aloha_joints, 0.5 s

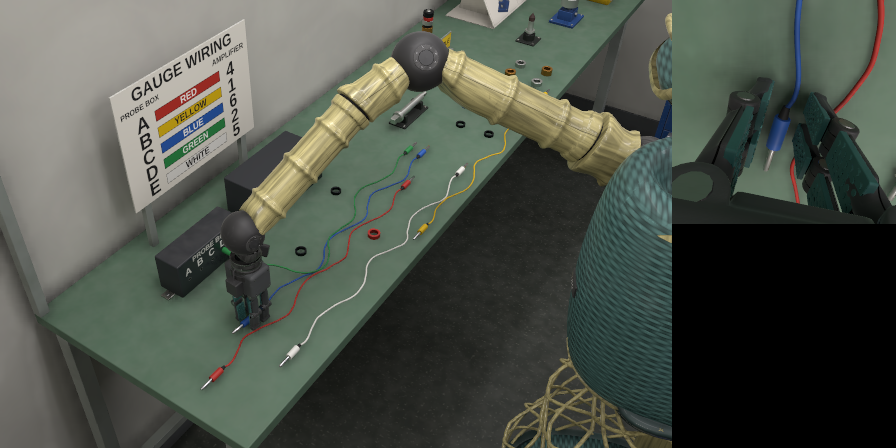R joints 117 3 40 77 -46 -57 -14, 845 62 19, 0 0 -100, -88 48 0, 30. Torso joints 590. Base. Camera 454 1111 1226, 15 -74 -65, -98 -19 0
[2.035, 0.055, 0.702, 1.351, -0.800, -0.988, -0.238, 0.27, 0.590, 0.000, 0.000, 0.000]

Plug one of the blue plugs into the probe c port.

[2.041, 0.055, 0.704, 1.352, -0.796, -0.993, -0.240, 0.00, 0.590, 0.000, 0.000, 0.000]
